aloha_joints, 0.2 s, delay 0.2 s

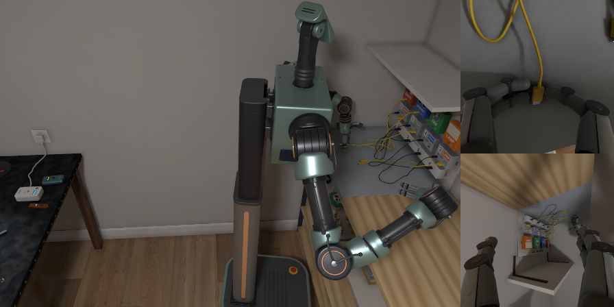R joints 11 40 121 85 -80 -127, 476 -176 286, 30 76 -58, -93 36 0, 126, tips 0 -75 146, 12 74 147, -12 74 147. L joints -29 67 103 61 -56 91, 368 484 9, 20 -4 -98, -22 -98 -1, 21, tips 0 20 129, 12 -18 130, -12 -19 130. Torso joints 799. Base. Camera -70 -1085 1096, -9 79 -60, 99 11 0
[-0.498, 1.170, 1.804, 1.058, -0.972, 1.585, 0.17, 0.000, 0.020, 0.129, 0.012, -0.018, 0.130, -0.012, -0.019, 0.130, 0.188, 0.706, 2.120, 1.492, -1.402, -2.215, 1.00, 0.000, -0.075, 0.146, 0.012, 0.074, 0.147, -0.012, 0.074, 0.147, 0.799, 0.000, 0.000, 0.000]

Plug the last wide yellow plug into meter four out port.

[-0.498, 1.170, 1.804, 1.058, -0.972, 1.585, 0.09, 0.000, 0.014, 0.129, 0.012, -0.014, 0.130, -0.012, -0.014, 0.130, 0.188, 0.705, 2.120, 1.492, -1.402, -2.215, 1.00, 0.000, -0.075, 0.146, 0.012, 0.074, 0.147, -0.012, 0.074, 0.147, 0.799, 0.000, 0.000, 0.000]
